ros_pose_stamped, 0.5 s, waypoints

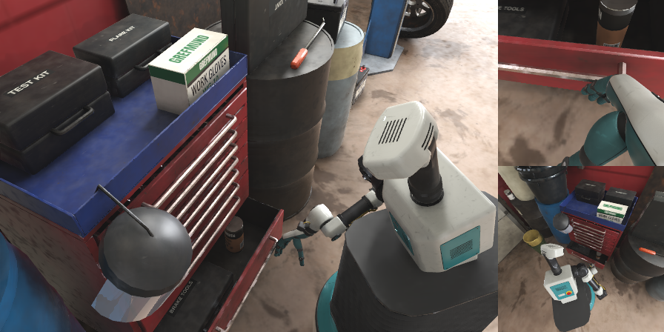R 303 -307 313, 27 53 -80, 57 -76 -31, 96, tips 15 -12 123, 21 106 124, 4 105 125, -13 107 122, -28 104 102. Camera 673 418 1610, -20 -68 -70, -96 29 -1
pose: {position: {x: 0.3029, y: -0.3065, z: 0.3127}, orientation: {x: -0.914, y: -0.259, z: -0.211, w: 0.230}}
gripper: {position: 0.0960}
thumb: {thumb_x: 0.0150, thumb_y: -0.0120, thumb_z: 0.1227}
index: {index_x: 0.0210, index_y: 0.1061, index_z: 0.1240}
middle: {middle_x: 0.0041, middle_y: 0.1050, middle_z: 0.1251}
ring: {ring_x: -0.0125, ring_y: 0.1067, ring_z: 0.1218}
little: {little_x: -0.0277, little_y: 0.1043, little_z: 0.1016}

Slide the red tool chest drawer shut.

pose: {position: {x: 0.3808, y: -0.3793, z: 0.3075}, orientation: {x: -0.923, y: -0.269, z: -0.220, w: 0.166}}
thumb: {thumb_x: 0.0151, thumb_y: -0.0129, thumb_z: 0.1227}
index: {index_x: 0.0209, index_y: 0.1057, index_z: 0.1246}
middle: {middle_x: 0.0061, middle_y: 0.1127, middle_z: 0.1228}
ring: {ring_x: -0.0125, ring_y: 0.1059, ring_z: 0.1218}
